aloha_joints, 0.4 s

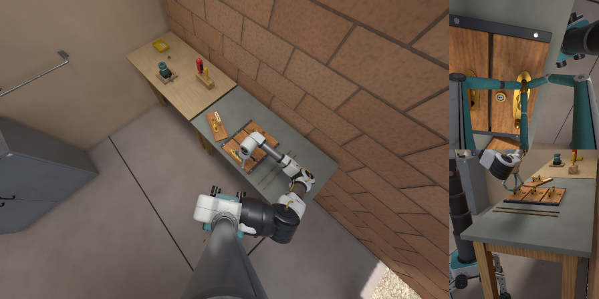R joints 43 33 -63 109 -127 100 119, 387 -55 27, -1 0 -100, -56 83 1, 11, tips 0 -11 166, 10 5 167, -12 7 167. Torso joints 466. Base. Camera 33 4 1125, 35 8 -93, 21 -98 0
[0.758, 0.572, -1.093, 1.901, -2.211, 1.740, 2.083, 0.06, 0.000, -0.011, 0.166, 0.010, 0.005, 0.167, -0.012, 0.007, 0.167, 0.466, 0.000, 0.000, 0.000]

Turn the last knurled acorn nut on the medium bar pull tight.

[0.709, 0.552, -1.030, 1.908, -2.252, 1.781, 2.412, 0.07, 0.000, -0.012, 0.166, 0.011, 0.006, 0.167, -0.013, 0.006, 0.167, 0.466, 0.000, 0.000, 0.000]
